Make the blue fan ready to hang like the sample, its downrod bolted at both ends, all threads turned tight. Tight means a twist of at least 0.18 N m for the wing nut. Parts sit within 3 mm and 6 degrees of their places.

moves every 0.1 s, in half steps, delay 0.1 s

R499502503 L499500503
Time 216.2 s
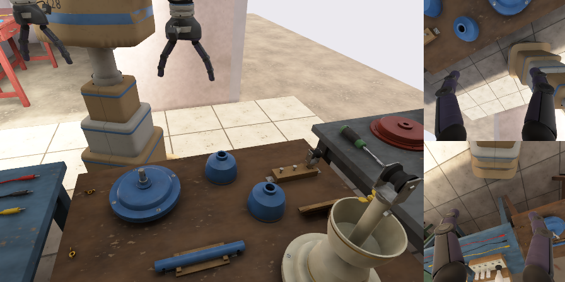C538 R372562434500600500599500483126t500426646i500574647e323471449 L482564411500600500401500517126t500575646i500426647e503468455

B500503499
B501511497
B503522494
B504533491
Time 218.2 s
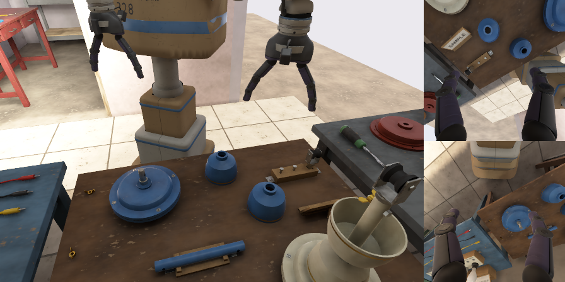C538 R434562411500600500595500469126t500426646i500574647e387471432 L539564372500600500405500531126t500575646i500426647e566468413

hold
hold
hold
hold
R499510503e496518493 L499510503e497504502
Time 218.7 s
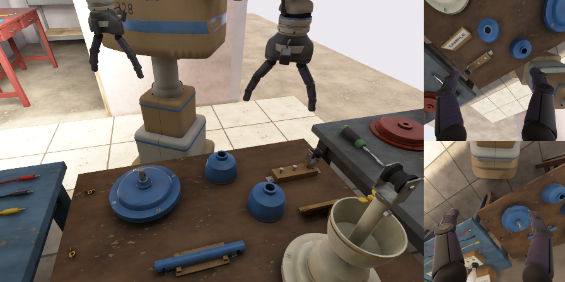C538 R434562411500600500595500469126t500426646i500574647e388471432 L539564372500600500405500531126t500575646i500426647e566468413

R499524503e490544485 L499524503e494514502
R498538501e489564483 L499536503e494528502
R498550501e491574482 L498548501e494538499
R499556503e494576483 L499556503e495542496
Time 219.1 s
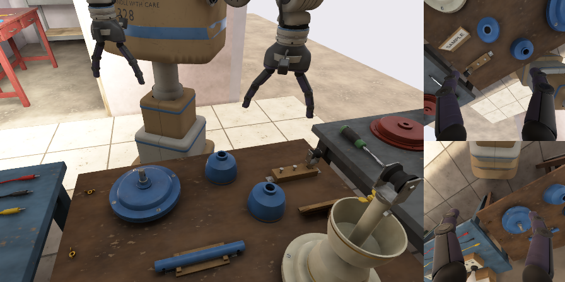C538 R434568411500600500595500469126t500426646i500574647e386479430 L539570372500600500405500531126t500575646i500426647e565471413

R499552503e496568486 L499552503e497542495
R499544503e496556490 L498542501e497538499
R498542504e497554492 L499540503e498538501
R498542501e497552492 L499540503e498536501
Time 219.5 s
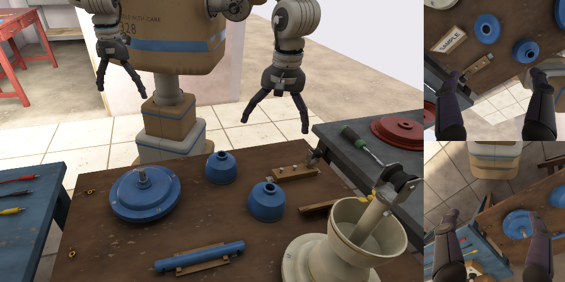C538 R434578411500600501595500469126t500426646i500574647e385495426 L539581372500600500405500531126t500575646i500426647e564481412

R498542501e497552492 L499542503e497536499
R499540503e497552492 L499540503e496536500
R499538503e498550494 L499538503e497536502
R499532503e501540497 L498532501e499534506
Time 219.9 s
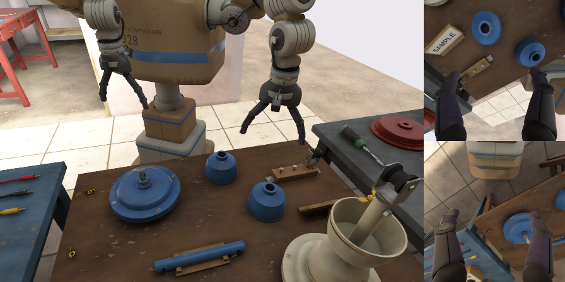C538 R434587411500600500595500469126t500426646i500574647e384507424 L539590372500600500405500531126t500575646i500426647e564489412

R499522503e500526500 L498520501e497524507
hold
hold
L499502503
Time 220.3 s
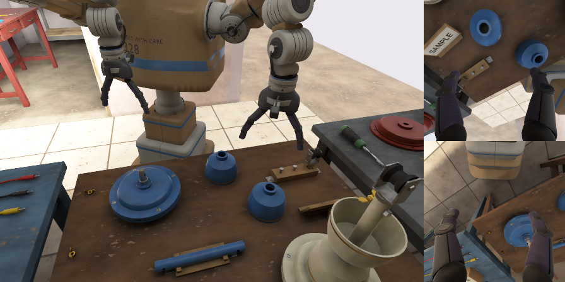C538 R434590411500600500595500469126t500426646i500574647e384513424 L539593372500600500405500531126t500575646i500426647e564494413

hold
hold
R498504475497512488500t500510500i500490500e477490505 L498500501499478506500t500489500i500511500
R498504444494526475500t500512500i500488500e449486509 L497500499499454510500t500488500i500512500
R496502415495544454500t500511500i500489500e412514506 L497498499499446510500t500489500i500511500
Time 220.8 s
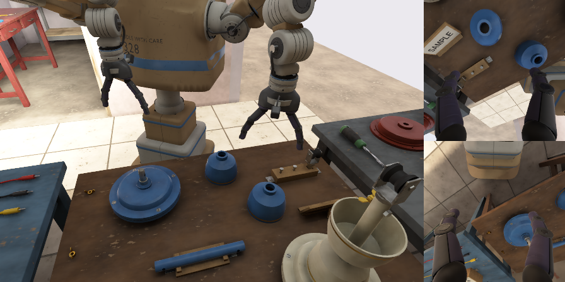C538 R434590408503600499594497466126t500428646i500571647e382512424 L539593372498600500403498525126t500572646i500428647e565495413

R495502394494560435500t500508499i500490499e379562503 L496498500500444512500t500492499i500510499
R493508391502566425500t500506500i500489500e374606506 L494498499501436516500t500494500i500511500
R493518391510566418500t500505500i500489500 L494498499503422519500t500495500i500511500
R493536403518560416500t500506500i500488500 L494496499507414522500t500494500i500512500
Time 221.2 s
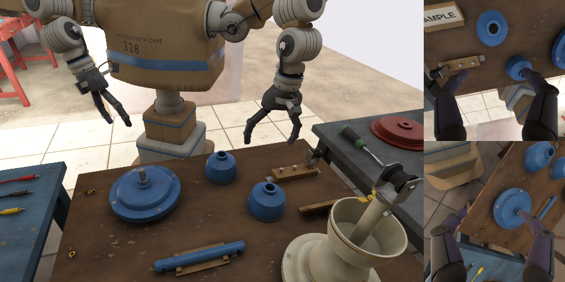C538 R435591387542590489564462433098t500442646i500556647e361524425 L538592371489599497403488481097t500558646i500444647e571499417

R493558410524556414500t500507500i500489500 L493494497510408527500t500493500i500512500
R492580424529548418500t500508500i500489500 L493496497514406529500t500492500i500512500
R495590444528536428500t500508500i500488500 L494496499516408530500t500492500i500511500
R495586463521524444500t500508500i500488500 L494496499521410534500t500492500i500505500
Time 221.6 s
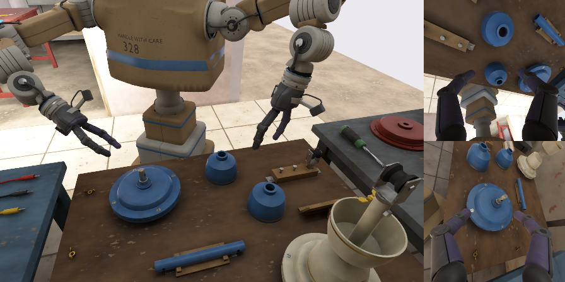C538 R435598369577560478512454412080t500448646i500544647e349555431 L537591370475597492432477430079t500552646i500456647e580509423

R497564481514514463500t500508500i500488500 L493496497523414537500t500492500i500504500
R500538493507508481500t500508500i500489500 L493498497525416539500t500492500
Rt500511500i500494500 L492498498528418541500t500501500
R498504501499502498500t500512500i500495500 L492498498534422547500t500492499i500515497
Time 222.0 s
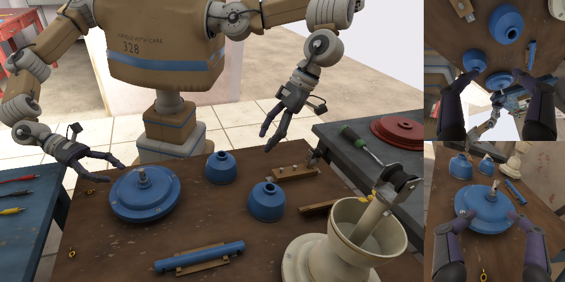C538 R434613362590534473484469406056t500458646i500531647e356570433 L535590369458590485497482402061t500542646i500464647e587518431

Rt500512500 L492498495535424551500t500496500i500501500
R498502501500500500500t500504499i500492498 L491498494537428555500t500490499i500510498
Rt500512496i500479493 L490498495540432560500t500499500i500493501
R501500502t500502500i500501500 L489500490543438565500t500501500
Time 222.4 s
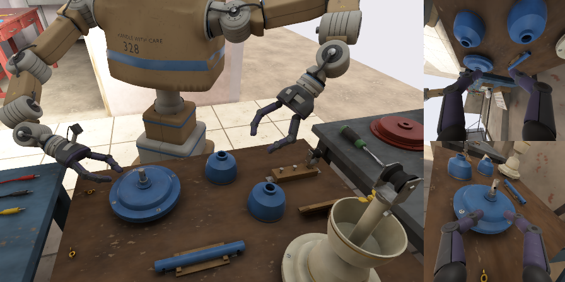C538 R434614361590533472482469407036t500472646i500525647e356571434 L532588368439576476552515416048t500535646i500471646e589521439

Rt500501501 L485500488544444569500i500493501
L483500485545454571500
L479502482544464569500
L473504477543472568500
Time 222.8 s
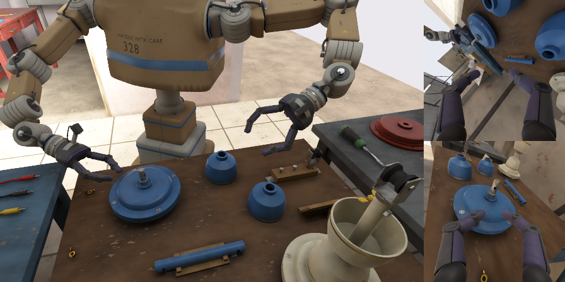C538 R434614361590533472482469407031t500475646i500523646e356571434 L528587364419547465558572461053t500535646i500466646e591528442

L467504471542480563500
L459508457545486552500
L449516442550488542500
L441530426560490528500
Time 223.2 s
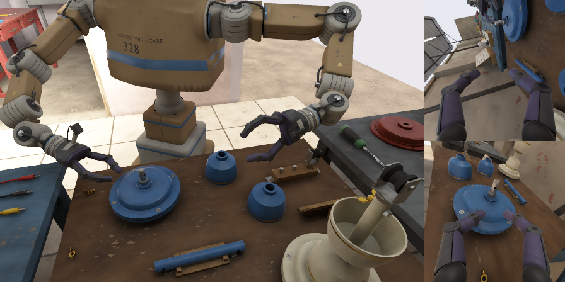C538 R434614361590533472482469407033t500475646i500524647e356571434 L521587356410519462522598498053t500535646i500465646e590538432

L441546414573492518500
L449558412584490509500
L462566417588488504500
L472570425590482505500
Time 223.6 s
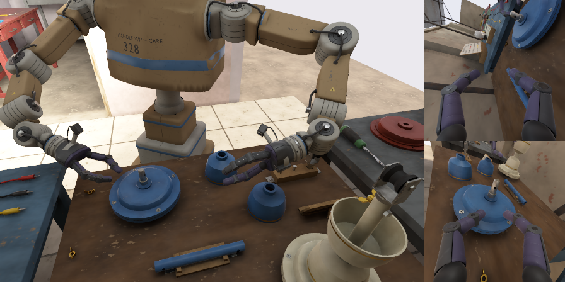C538 R434614361590533472482469407033t500475646i500524647e356571434 L509596339409524467506587549053t500535646i500465646e581547412

L474572429590476505500
L477570437588470504500
L475564445583468504500
L476552458569472504500
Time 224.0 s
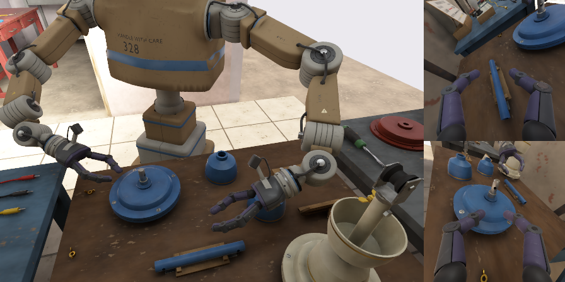C538 R434614361590533472482469407033t500475646i500524647e356571434 L504610325411538475494546589053t500535646i500465646e566555396

L481538470552476503500
L490522485528486499500
hold
L501502502502498499500
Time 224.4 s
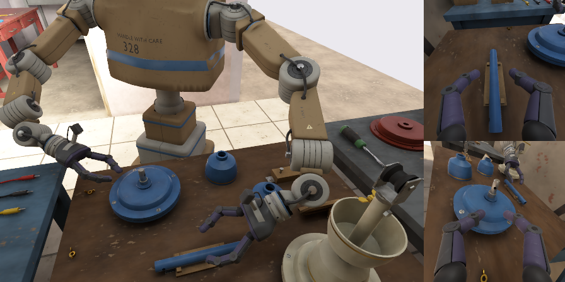C538 R434614361590533472482469407033t500475646i500524647e356571434 L499620316414546478476500597053t500535646i500465646e553560388

L501500502
hold
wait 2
R499502503 L499502503
L500502504
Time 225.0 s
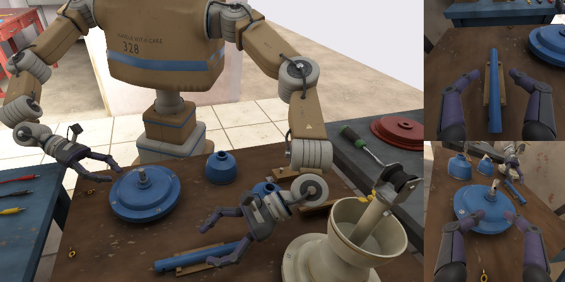C538 R434614361590533472482469407033t500475646i500524647e356571434 L499620316414547478475499597053t500535646i500465646e553560388

R499502503
hold
hold
L494518499t500495500i500505500
L492534498
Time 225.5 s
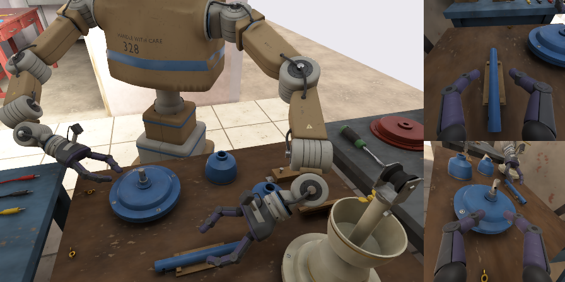C538 R434614362590533472482469407033t500475646i500524647e355571434 L499620317414547478475499597053t500535646i500465646e553560388

L489540498497502499500t500495500i500505500
L491538496t500495500i500505500
L493528497t500495500i500505500
L496518500t500495500i500505500
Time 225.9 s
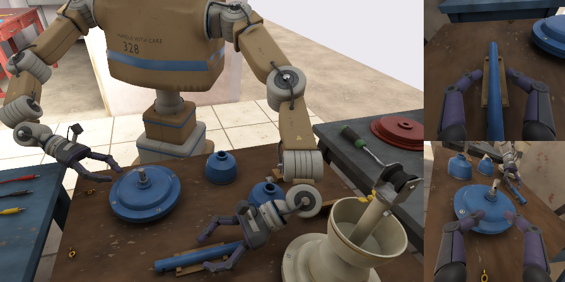C538 R434614362590533472482469407033t500475646i500524647e355571434 L497628316414547479476500597042t500529646i500470647e545566386

Lt500495500i500505500
Lt500495500i500505500
Lt500495500i500505500
Lt500496500i500505500
